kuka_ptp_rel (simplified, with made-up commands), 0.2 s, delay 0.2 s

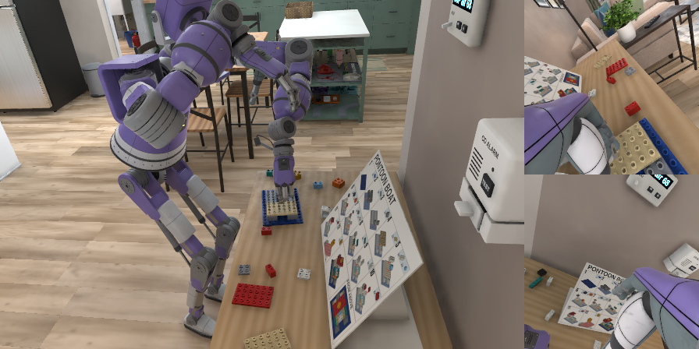R joints 121 49 -56 126 -103 108 -111, 443 -153 420, 0 0 -100, 100 0 0, 96, tips 15 -12 123, 21 106 124, 4 106 125, -13 107 122. L joints 117 18 -125 107 44 -27 53, 420 -75 65, 0 0 -100, -40 92 0, 0, tips 21 -44 80, 17 -48 125, 6 -44 74, -10 -40 66. Torso joints 416. Base. Camera 789 -979 761, -37 77 -52, 92 39 -7

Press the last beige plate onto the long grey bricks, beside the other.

R: GRIP(71.3)
R: SET_index({index_x -2.3, index_y 0.0, index_z 0.0})
R: SET_middle({middle_x 2.0, middle_y -29.7, middle_z -37.7})
R: SET_ring({ring_x 2.0, ring_y -47.3, ring_z -43.2})
